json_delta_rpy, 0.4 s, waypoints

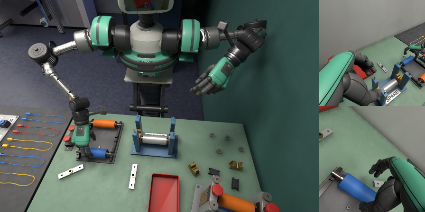R 453 -236 108, -1 3 -100, 100 4 -1, 65, tips 15 7 124, 24 87 125, 6 87 125, -10 40 66, -22 39 59. L 331 217 424, -16 -54 -82, -95 30 -1, 38, tips 15 -21 124, 24 -73 125, 6 -73 125, -10 -41 66, -22 -39 59. Base. Camera 775 98 849, -62 -3 -78, -6 100 1

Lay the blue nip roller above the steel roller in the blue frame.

{"right": {"position": {"x": 1.4, "y": -7.7, "z": -10.3}, "rotation": {"roll": -2.1, "pitch": 0.0, "yaw": -3.0}, "thumb": {"thumb_x": 0.0, "thumb_y": -0.2, "thumb_z": 0.0}, "middle": {"middle_x": -0.1, "middle_y": 0.7, "middle_z": 0.0}, "ring": {"ring_x": 0.0, "ring_y": 0.0, "ring_z": 0.1}, "little": {"little_x": 0.1, "little_y": 0.0, "little_z": 0.1}}, "left": {"position": {"x": 0.0, "y": -0.1, "z": -0.6}, "rotation": {"roll": 0.4, "pitch": 0.0, "yaw": 0.0}, "grip": 0.38, "thumb": {"thumb_x": 0.1, "thumb_y": 0.1, "thumb_z": 0.0}, "index": {"index_x": 0.0, "index_y": -0.3, "index_z": 0.0}, "ring": {"ring_x": 0.0, "ring_y": 0.0, "ring_z": -0.4}, "little": {"little_x": 0.3, "little_y": 0.0, "little_z": -0.4}}, "base": {"forward": -0.2, "left": 0.0, "turn_left": 0.0}}
